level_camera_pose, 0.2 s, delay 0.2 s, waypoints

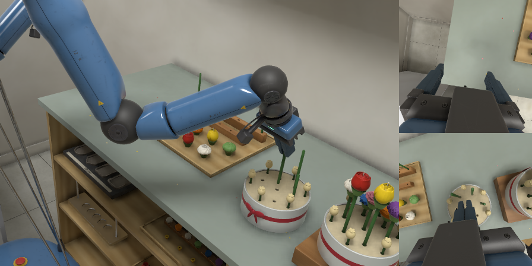R 255 547 863, 38 87 32, 63 0 -78, 6. L -376 545 1374, 27 91 31, 69 4 -72, 94. Base. Camera 739, 4 52 86, 100 -8 0
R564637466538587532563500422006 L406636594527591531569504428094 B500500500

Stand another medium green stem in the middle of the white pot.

R564640466539587532563500422000 L406636594526592530569504428094
